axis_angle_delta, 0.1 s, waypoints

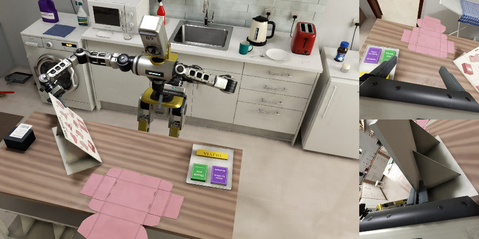R 411 -472 160, 42 77 -48, 59 -63 -50, 3. L 439 200 327, 71 0 -71, 0 -100 0, 110. Base. Camera 1682 557 1373, -73 -18 -65, -26 96 3

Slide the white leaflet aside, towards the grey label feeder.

right position: 2.2 1.3 0.1; rotation: -0.02 0.03 -1.00 14.4; gripper: 0.0
left position: 0.0 0.0 0.0; rotation: 0.42 0.86 -0.31 0.5
